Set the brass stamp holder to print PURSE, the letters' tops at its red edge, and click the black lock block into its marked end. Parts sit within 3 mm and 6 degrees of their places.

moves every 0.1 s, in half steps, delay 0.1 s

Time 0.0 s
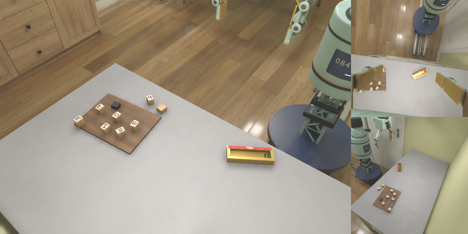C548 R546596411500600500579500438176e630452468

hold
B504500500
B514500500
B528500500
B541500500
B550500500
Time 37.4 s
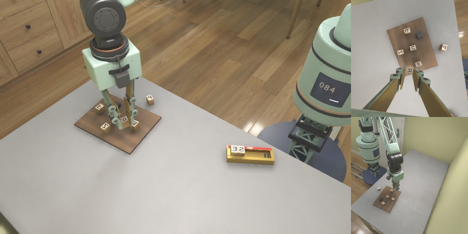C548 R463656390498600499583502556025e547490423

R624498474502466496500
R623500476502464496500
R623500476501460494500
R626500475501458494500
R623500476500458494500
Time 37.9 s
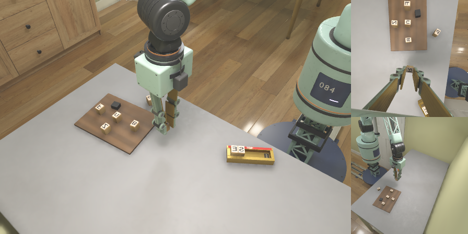C548 R496655383497600500560502580025e564477418

R623500476500458496500
R624500474500460496500
R624502474500462496500
R621502475500464494500
R614500477500470494500
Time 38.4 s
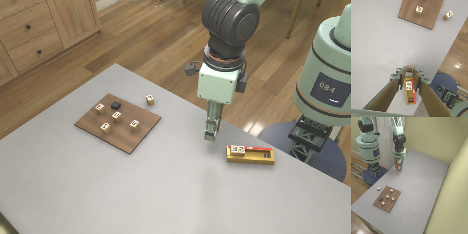C548 R529655377497600500527501596025e581468412

R604502479500476494500
R583514483500482496500
R561526489500488496500
R533532494500494496500
R512528497
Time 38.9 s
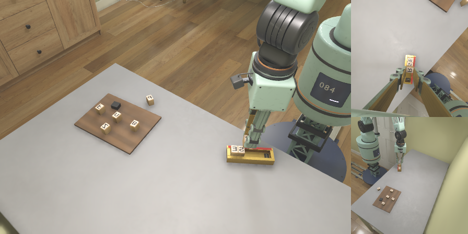C548 R551659373498600500509500600025e589467405

R501516498
hold
hold
hold
hold
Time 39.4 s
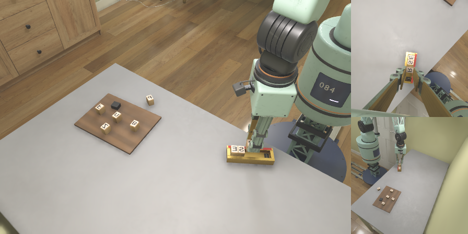C548 R552662372500600500509500600025e587469404

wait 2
R500502500
R500508500501498498500
R500510500
R500512500
R502510501
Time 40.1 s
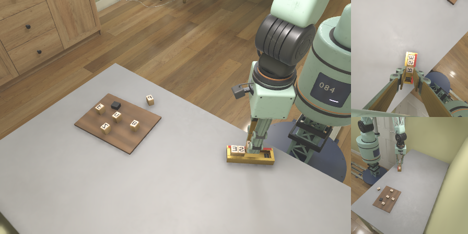C548 R552663372501600500508500600025e585470403

R500510500
R500510500
R500510500
R500512500
R500510500
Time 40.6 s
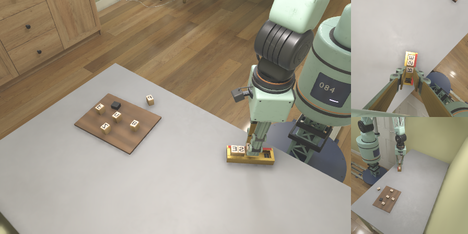C548 R552666372500600500508500600025e584472402

R500512500
R500510500
R500512500
R500510500
R498508499
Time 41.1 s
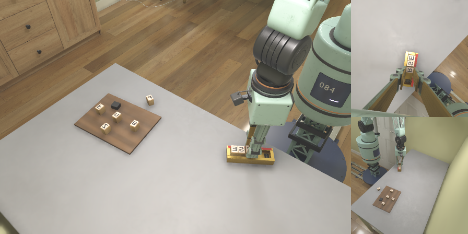C548 R552669372500600500508500600025e582474400

R497506501
R496504500500500500513
hold
hold
hold
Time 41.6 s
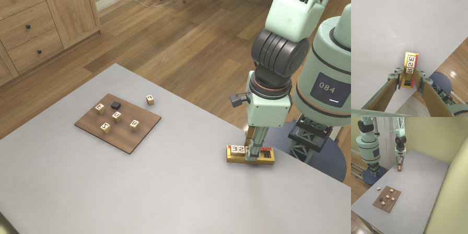C548 R551670372501600500508500600038e581475400

hold
hold
R500480500
R497458501
R482432507499502502503
R456426516500504500500
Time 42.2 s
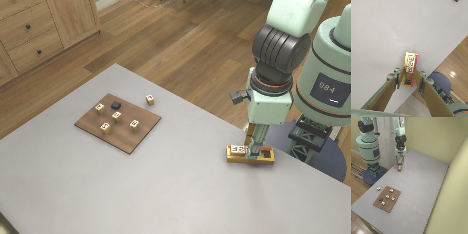C548 R551664373500600500508500600038e586469405

R420448529501508498500
R390482540501512498500
R375502545503516499500
R376502547502520501500
R376500547501522503500
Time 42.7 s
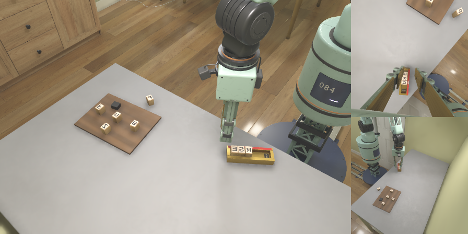C548 R526655381502600500518500598041e574470417

R374502546501522503500
R374502546503522503500
R374504547502522505500
R374502546502524505500
R374502546502522505500
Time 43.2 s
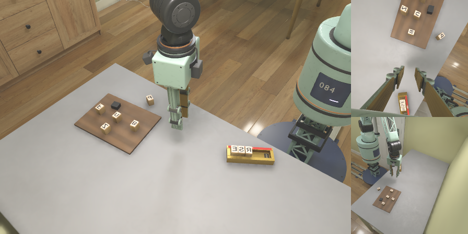C548 R493655393502600499538500593041e557480426

R374504546502520505500
R374504546502520505500
R379502544500518504500
R387504541500514504500
R407516535501510507500
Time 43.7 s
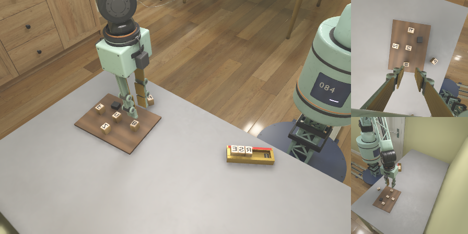C548 R461655405503600500554499584041e541493433

R431526525501508507500
R461532514
R484528506
R496518500
hold
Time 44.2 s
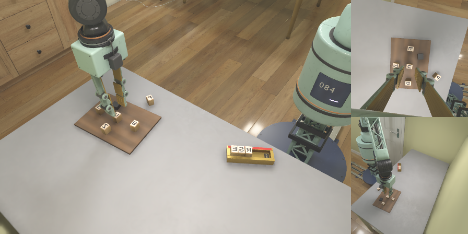C548 R448661410501600500557499582041e534501435

hold
hold
hold
hold
hold
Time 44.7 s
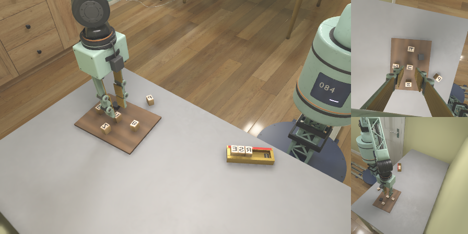C548 R448661410500600500557500582041e535500435

R500514500
R500528500500502500500
R501536498
R503536499
R502528501500500500500
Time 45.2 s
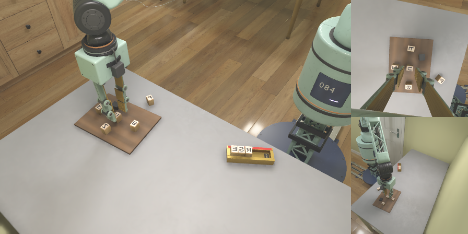C548 R448668409500600500558500581041e532504434

R499522502
hold
hold
hold
R500500500500500500471
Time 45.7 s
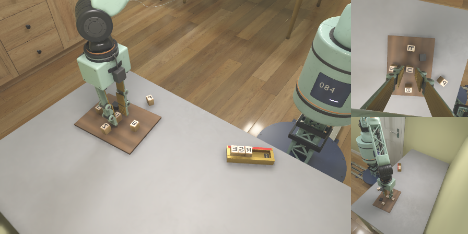C548 R448671410500600500558500581041e531506433

hold
hold
hold
hold
hold
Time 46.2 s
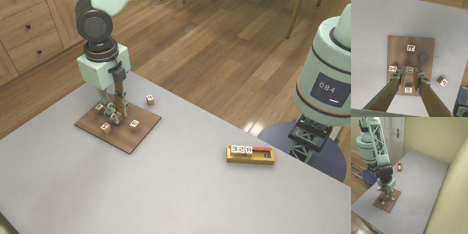C548 R448671410500600500558500581025e531506433

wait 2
R500482500
R503462499
R515434495
R531424487500498500500
R568440477501492498500
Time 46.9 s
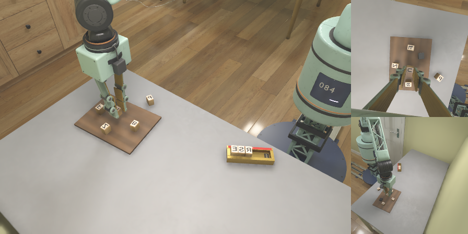C548 R451659408499600500558501582025e537497434

R599472466501488498500
R617494459502486496500
R620498457502484496500
R617500459500482496500
R619502459501482494500
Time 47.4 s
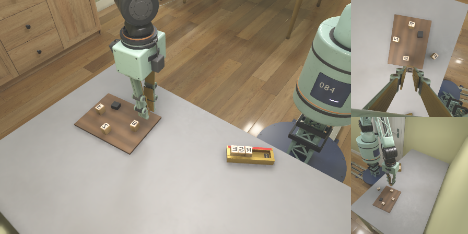C548 R480655398498600500546501589025e554482428

R619500459501480494500
R620500457500480496500
R619500459500480496500
R619500459500478496500
R617500459500478494500
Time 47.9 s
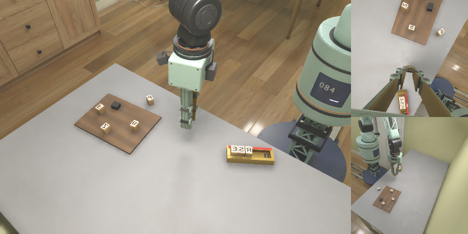C548 R512655388497600500529500596025e571472420

R619500459500480494500
R619502459499482493500
R619502459498484495500
R612502461498486495500
R603502463500488496500
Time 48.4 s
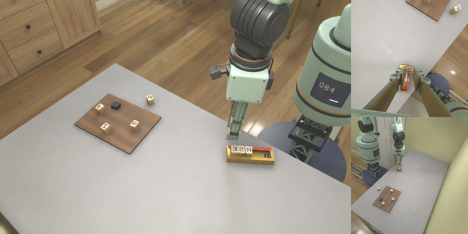C548 R543655377498600500513500599025e587466411

R582514472500490494500
R561526478
R533530488498498495500
R513526495
R500516500
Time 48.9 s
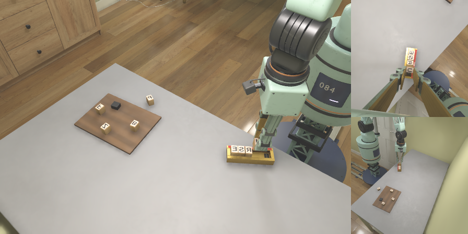C548 R557661372500600501509499600025e590467403

R498506499
hold
hold
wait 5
R500502500
R502506501
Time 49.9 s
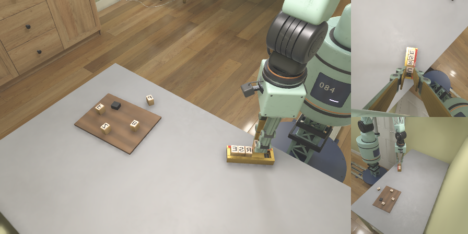C548 R557662372500600500509500600025e589468403

R503510499
R503512499
R503512499
R500510500
R500510500
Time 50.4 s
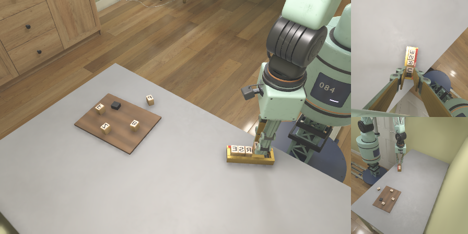C548 R558664372500600500509500600025e588470401

R500510500
R500512500
R500510500
R500510500
R500510500
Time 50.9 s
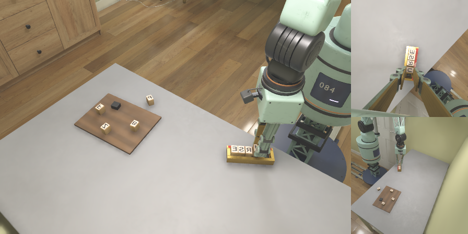C548 R557667372500600500509500600025e586472400

R500512500
R500512500
R498510499499498502500
R496506500
R496502500500500500513
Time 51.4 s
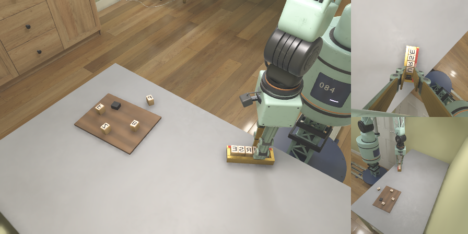C548 R557670372500600500508500600025e584473398

R496502500
hold
hold
hold
hold
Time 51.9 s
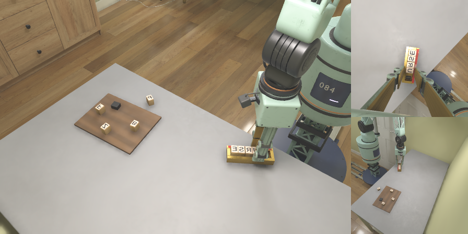C548 R557670372500600500508500600038e584474398

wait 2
R500482500
R497462501500500500503
R489438511500504500500
R474430521500512500500
R446446540500534500500
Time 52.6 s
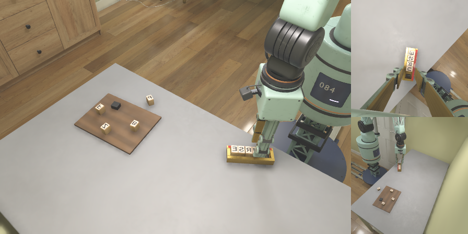C548 R555661373500600500510500599041e590466407

R424476557501556498500
R414498565501568498500
R419500563502570501500
R426500558504572502500
R427502554504572502500
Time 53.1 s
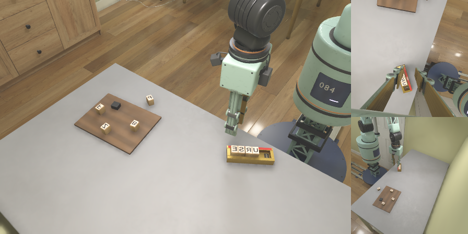C548 R536655388501600499560500580041e579466420

R432502554504572502500
R435500551503572503500
R436502549503572503500
R437502547503570503500
R438502550504570502500
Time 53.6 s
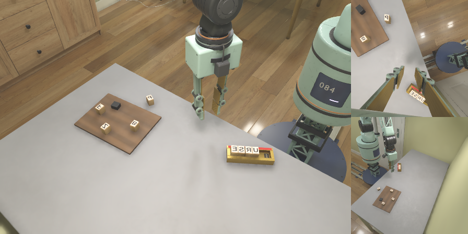C548 R518655401501600499597499526041e570469429

R436500549504572502500
R436502549501572503500
R434502548501570503500
R432500552503570503500
R430502553504570502500
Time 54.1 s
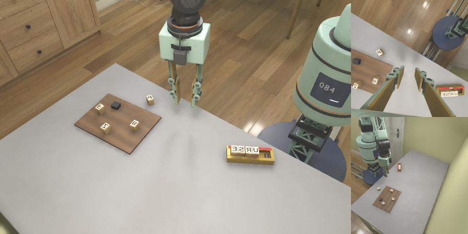C548 R500655414501600499592498461041e561473438

R426500556504568502500
R423500559501566503500
R426504558501558503500
R432508552503548503500
R447524538503532503500
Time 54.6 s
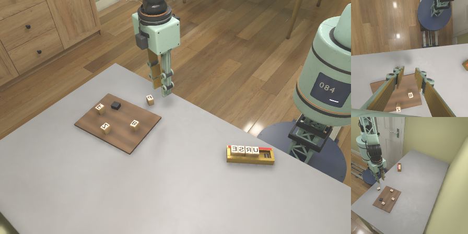C548 R481656429502600499554498416041e551480447

R466538525503518503500
R482538512
R494528504500502504500
R502514501
R502506501
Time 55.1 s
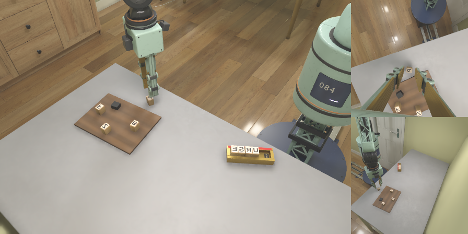C548 R474663434501600499542499409041e544485448

hold
hold
hold
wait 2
R501512498502498501500
R499526497502494501500
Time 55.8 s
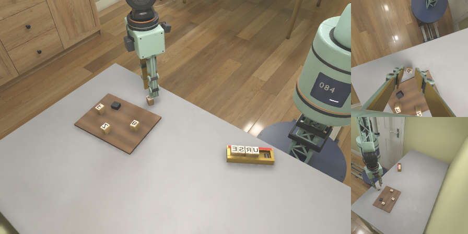C548 R474664434500600500543500410041e544485448

R499536497
R500536500
R500528500500500500500
R500520500
R500510500
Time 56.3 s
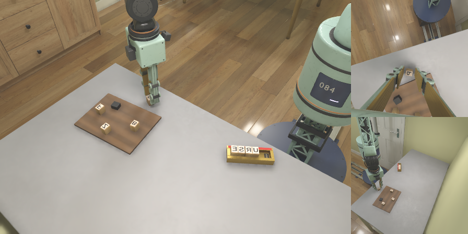C548 R474672434500600501545500411041e540491446

hold
R500500500
R500500500500500500471
hold
hold
hold
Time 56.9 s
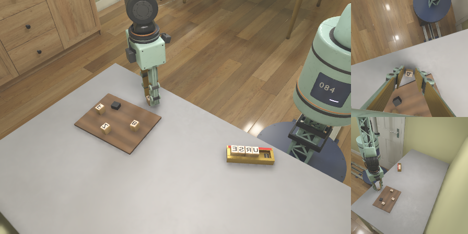C548 R474673434500600501545500411035e540491446

hold
hold
hold
hold
R500482500
R503458499
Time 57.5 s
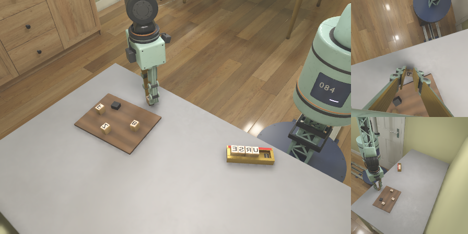C548 R474673434500600501545500411025e540490447

R512428492
R527416481500502500500
R559434458501508498500
R588466435501512498500
R604492424502516496500
